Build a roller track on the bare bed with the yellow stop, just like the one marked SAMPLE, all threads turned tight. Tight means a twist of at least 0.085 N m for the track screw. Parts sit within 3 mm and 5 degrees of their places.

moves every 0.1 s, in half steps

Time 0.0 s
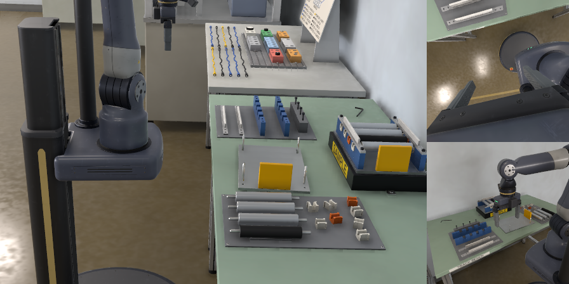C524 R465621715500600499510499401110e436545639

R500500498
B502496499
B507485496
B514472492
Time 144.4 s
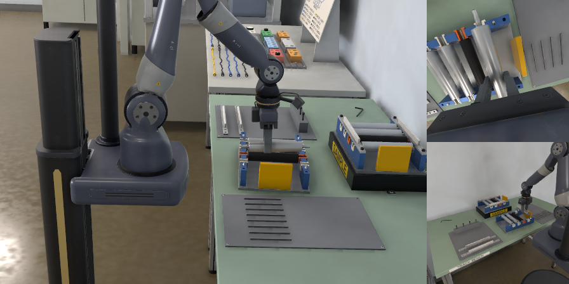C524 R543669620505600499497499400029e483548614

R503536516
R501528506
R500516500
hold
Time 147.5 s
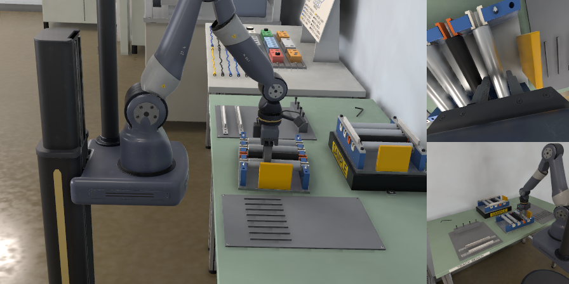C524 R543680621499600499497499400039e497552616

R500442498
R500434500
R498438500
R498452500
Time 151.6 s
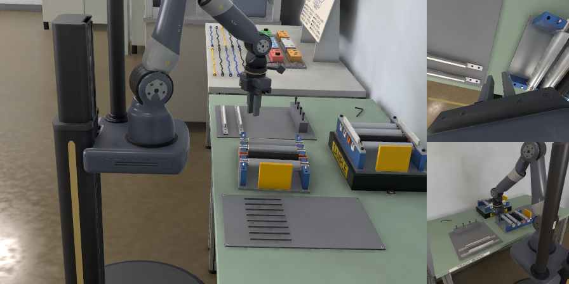C524 R536668690500600499560500420020e483548668

R481510577500432500500
R479512575502432502500
R481510575502432502500
R481510575502434500500
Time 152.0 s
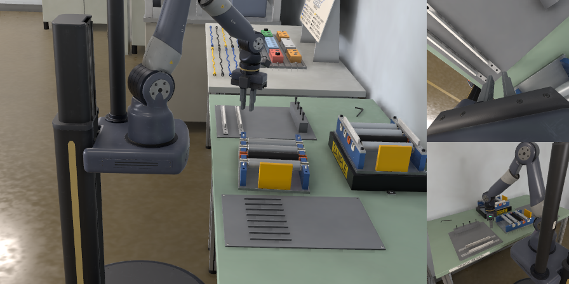C524 R533671707499600499592500461020e485550676

R480512571502438500500
R484524558500448500500
R487534543500460500500
R494534523502478500500
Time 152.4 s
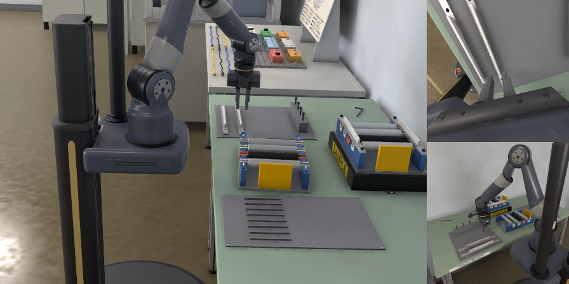C524 R529676720500600499600500499020e488553684

R497528509502492500500
R498516498
hold
hold
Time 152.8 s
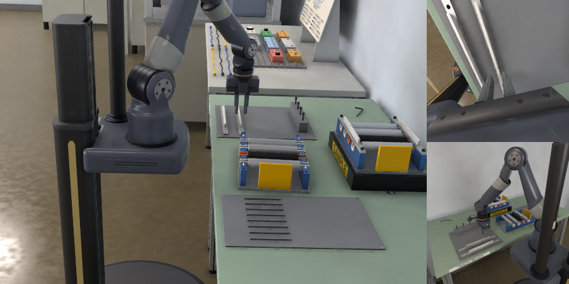C524 R529680721500600499600500503020e490555686

hold
hold
hold
R502498498
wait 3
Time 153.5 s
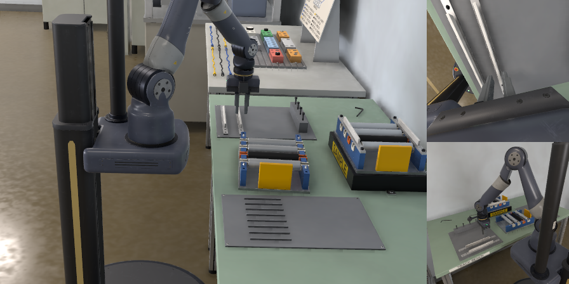C524 R529680721500600499600500503020e490555686

R498508502
R497520505
R499534504
R498542502
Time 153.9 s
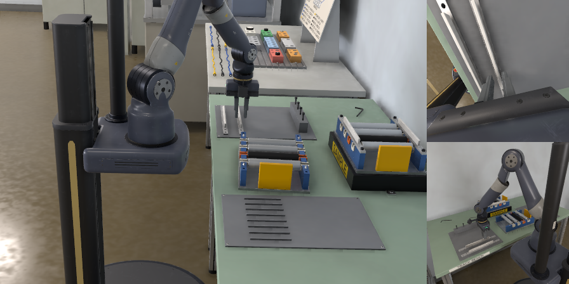C524 R529685722500600499600500503020e492557689

R498536500
R500524500
R500510498
hold
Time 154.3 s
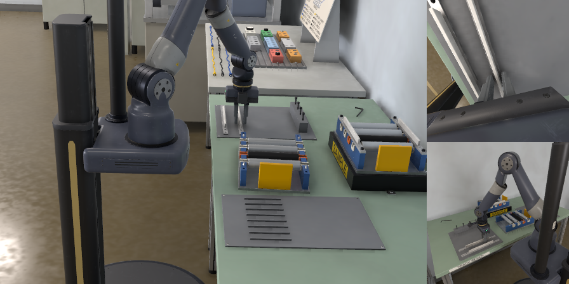C524 R529690723500600499600500503020e496560692

hold
R500498498500498500480
hold
hold
hold
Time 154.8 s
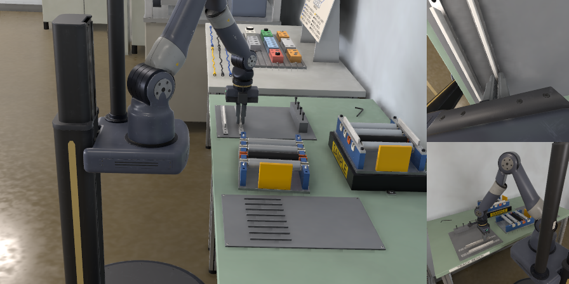C524 R529690723500600499600500504006e495560692

hold
hold
R500488498
R500472498
R501444496
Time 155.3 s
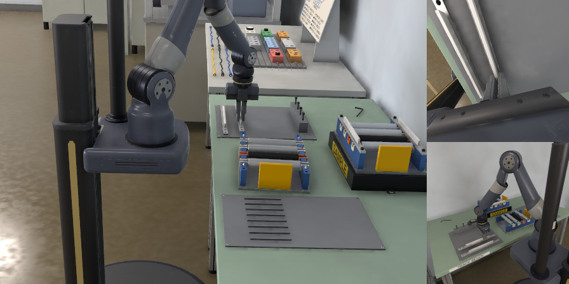C524 R529686722500600499600500504005e494559691

R504422487
R512414467500502502500
R523420447
R534440427500502500500
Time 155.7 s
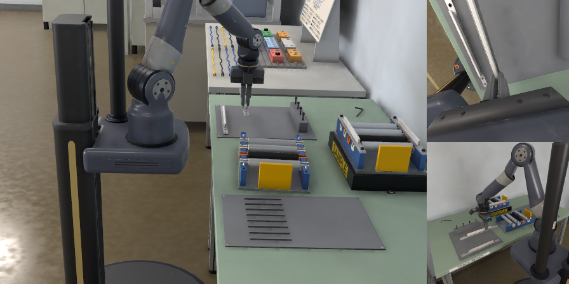C524 R533669714499600500600501503005e486552680

R541464413
R546482404500502500500
R547494402
R547500400500502498500
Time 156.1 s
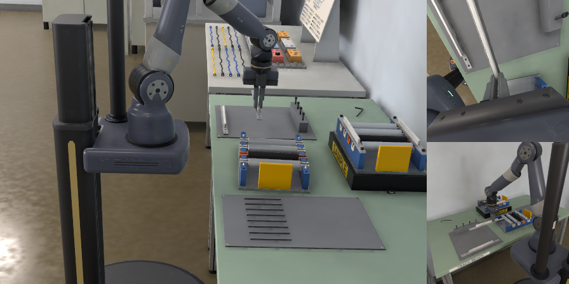C524 R543665694499600500600501501005e485550671

R547502398
R545500400498502498500
R545500400498502500500
R547500400500502500500
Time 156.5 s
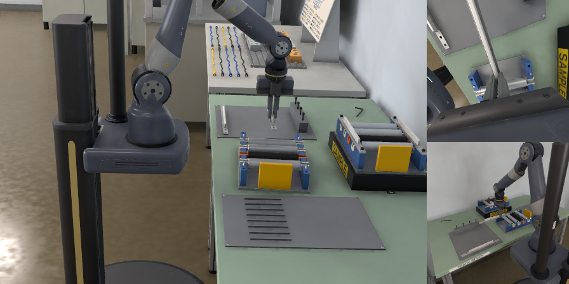C524 R552665673499600500600501500005e490550664

R547500400
R547500402498502498500
R546500402498502498500
R545500400500502500500
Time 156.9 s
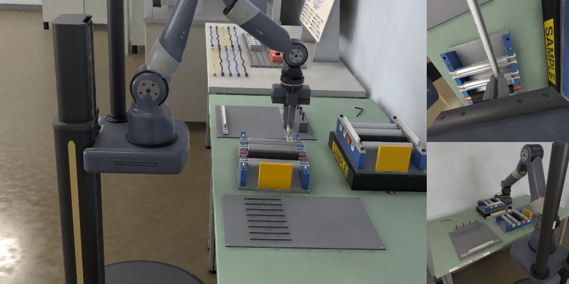C524 R562665652499600500600501499005e496553657

R547500400500502500500
R547500402
R541504411498502498500
R532516431
